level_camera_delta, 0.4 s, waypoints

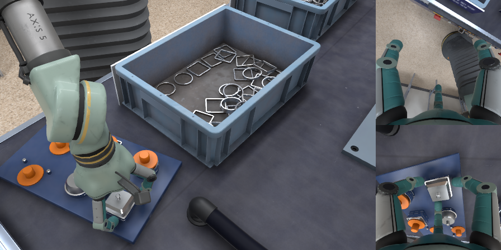R -124 516 298, 8 100 4, -94 9 -33, 61, tips 0 -40 143, 33 19 141, -33 18 141. L 97 168 1254, 0 100 0, 22 0 -98, 142, tips 0 82 147, 71 -41 147, -71 -41 147. Base. Camera 546, 0 73 69, 100 0 0

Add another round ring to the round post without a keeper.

R500492500500500500502t500500499i501500500m499500500 L500500500
